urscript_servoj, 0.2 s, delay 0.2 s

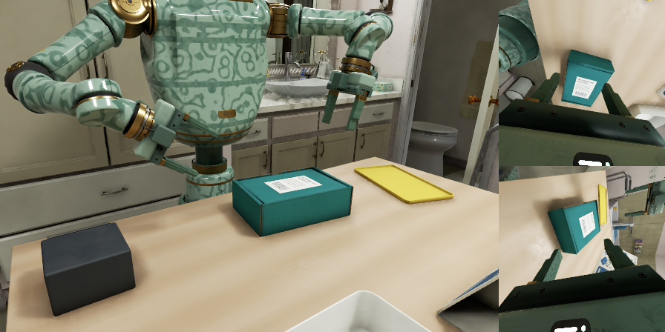R joints 30 55 -35 98 133 -75 38, 442 -211 177, 9 85 -53, 5 52 85, 80. L joints 91 44 -96 103 119 -83 -14, 458 154 203, -3 -26 -97, 100 -8 -1, 80. Torso joints 388. Base. Camera 1047 -460 372, -81 49 -33, 51 86 0
servoj([0.5185, 0.9638, -0.6057, 1.7063, 2.3290, -1.3017, 0.6613]) # right
rq_move(70) # right
servoj([1.5803, 0.7700, -1.6739, 1.7973, 2.0708, -1.4514, -0.2386]) # left
rq_move(69) # left
set_torso([0.388])
set_base([0.000, 0.000, 0.0000])

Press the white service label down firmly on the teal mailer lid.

halt
